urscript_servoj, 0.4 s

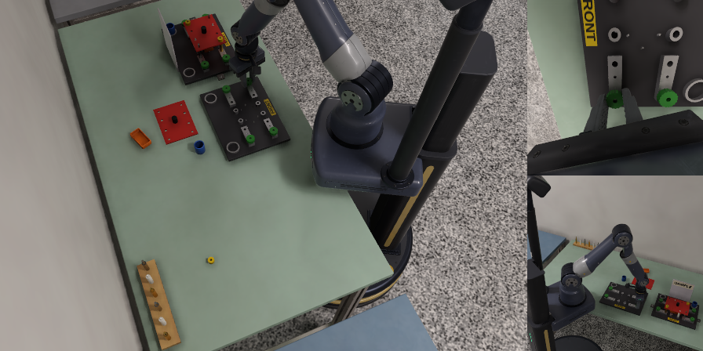R joints 32 51 99 0 30 -168, 404 -218 865, 0 0 -100, 70 72 0, 25. Torso joints 585. Base. Camera 214 857 2134, 6 -49 -87, -99 -12 -1
servoj([0.5619, 0.8833, 1.7269, -0.0061, 0.5310, -2.9280])
rq_move(197)
set_torso([0.585])
set_base([0.000, 0.000, 0.0000])

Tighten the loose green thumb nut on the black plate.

servoj([0.5631, 0.8821, 1.7265, -0.0014, 0.5308, -2.5262])
rq_move(209)
set_base([0.000, 0.000, -0.0001])
